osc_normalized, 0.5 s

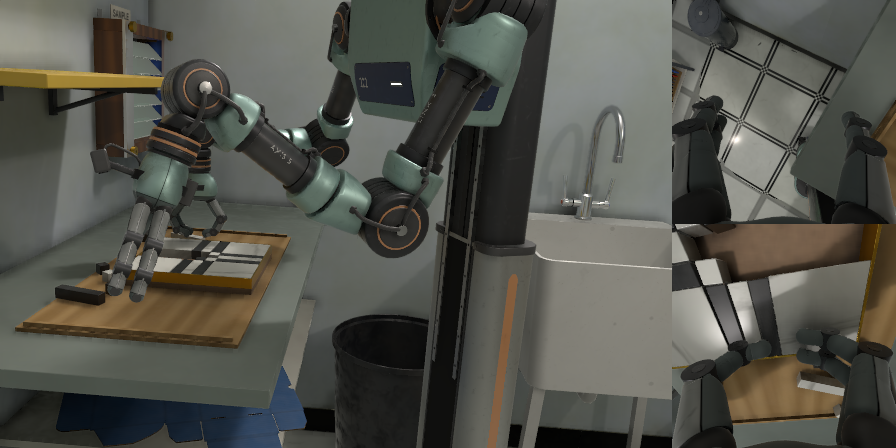R 379 -385 57, -1 0 -100, 89 -46 0, 24, tips 0 -22 130, 12 20 131, -12 20 131. L 546 242 175, 36 16 -92, 3 -99 -16, 126, tips 0 75 145, 12 -74 147, -12 -74 147. Base. Camera 562 973 410, -35 -91 -22, -94 34 6

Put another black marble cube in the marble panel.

[0.119, -0.424, -0.112, 0.004, -0.009, -0.081, 0.61, 0.000, 0.000, 0.000, 0.000, 0.000, 0.000, 0.000, 0.000, 0.000, 0.000, -0.003, 0.001, 0.000, 0.000, 0.000, -1.00, 0.000, 0.000, 0.000, 0.000, 0.000, 0.000, 0.000, 0.000, 0.000, 0.000, 0.000, 0.000]
